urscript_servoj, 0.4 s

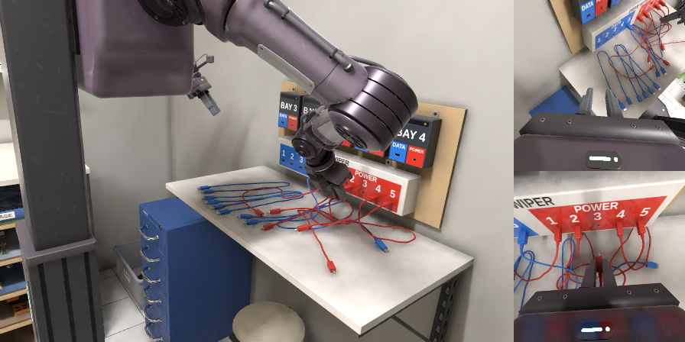R joints 43 46 -78 102 -23 -56 101, 535 -141 93, 62 0 -78, 0 -100 1, 11. L joints 57 98 -75 115 -38 14 65, 450 358 240, 44 -43 -79, -71 -71 0, 23. Torso joints 861. Base. Camera -198 -737 453, 58 75 -31, 80 -59 5
servoj([0.7503, 0.7955, -1.3564, 1.7850, -0.4076, -0.9756, 1.7549]) # right
rq_move(230) # right
servoj([0.9972, 1.7145, -1.3156, 2.0006, -0.6590, 0.2471, 1.1331]) # left
rq_move(202) # left
set_torso([0.861])
set_base([0.000, 0.000, 0.0000])

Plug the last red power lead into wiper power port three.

servoj([0.7683, 0.7582, -1.3284, 1.6966, -0.4195, -0.9215, 1.7316]) # right
rq_move(255) # right
servoj([0.9975, 1.7132, -1.3151, 1.9992, -0.6599, 0.2474, 1.1332]) # left
